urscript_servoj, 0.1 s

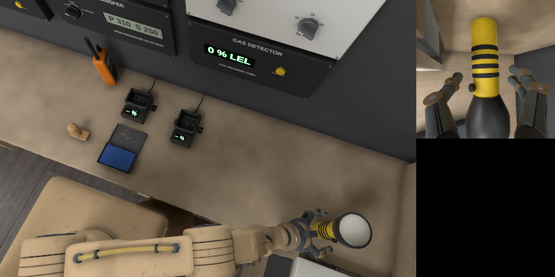R joints 65 81 76 11 -42 -79, 291 -488 97, 37 -78 -50, 90 43 0, 70, tips 0 -43 122, 10 41 123, -10 41 123. Torso joints 524. Camera 179 -191 824, 32 10 -94, 34 -94 2
servoj([1.1288, 1.4052, 1.3209, 0.1874, -0.7323, -1.3792])
rq_move(87)
set_thumb([0.000, -0.043, 0.122])
set_index([0.010, 0.041, 0.123])
set_middle([-0.010, 0.041, 0.123])
set_torso([0.524])

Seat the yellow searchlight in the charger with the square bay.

servoj([1.1250, 1.4903, 1.1488, 0.1800, -0.6310, -1.4178])
set_thumb([0.000, -0.042, 0.122])
